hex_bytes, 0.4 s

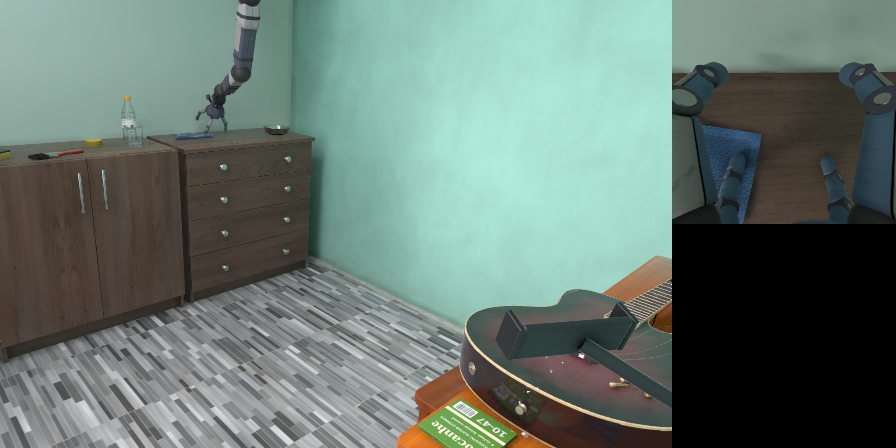R -664 409 2798, -35 77 53, 92 38 6, 141, tips 0 -79 146, 78 0 146, 0 78 147, -78 -3 147. Base. Camera 1282, 2 32 95, 100 -5 0

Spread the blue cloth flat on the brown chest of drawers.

8479C575679784A89E0F58008008008008008008008008007F58317FE800800800
